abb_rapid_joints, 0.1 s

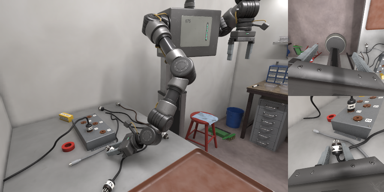R joints 58 -6 127 64 8 41 141, 349 -579 826, -50 -73 -47, -83 55 3, 37. L joints 128 10 -112 128 -56 21 -153, 379 78 1209, 0 0 -100, 0 -100 0, 110. Torso joints 894. Base. Camera 955 -633 1283, -89 32 -32, 34 94 -2
T_ROB_R: MoveAbsJ [58.1,-6.4,126.7,63.6,8.3,41.0,140.8], vmax, fine, tool0;
T_ROB_R: g_MoveTo 37.4;
T_ROB_L: MoveAbsJ [127.6,9.7,-111.6,127.9,-55.9,20.7,-152.6], vmax, fine, tool0;
T_ROB_L: g_MoveTo 110.0;
Set_torso [893.8];
Set_base [0.0,0.0,0.0];

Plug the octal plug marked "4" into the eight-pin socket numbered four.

T_ROB_R: MoveAbsJ [58.1,-6.4,126.7,63.6,8.3,41.1,140.8], vmax, fine, tool0;
T_ROB_R: g_MoveTo 29.4;
